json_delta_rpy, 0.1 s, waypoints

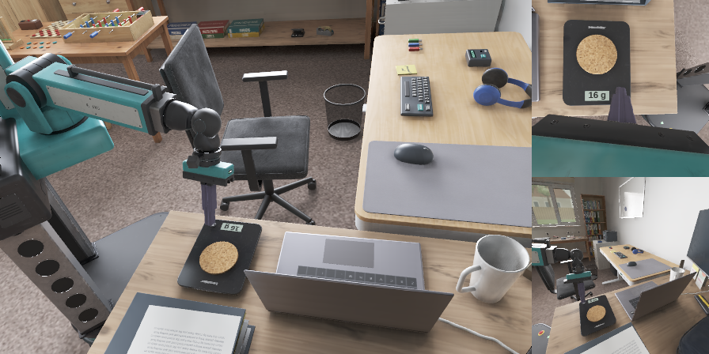R 286 -483 26, -30 -22 -93, -60 80 0, 0. Camera 148 -1215 774, 31 69 -66, 85 -50 -13

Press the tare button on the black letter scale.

{"arm": {"position": {"x": -0.9, "y": -1.9, "z": -7.4}, "rotation": {"roll": 0.0, "pitch": -0.1, "yaw": 0.0}}}
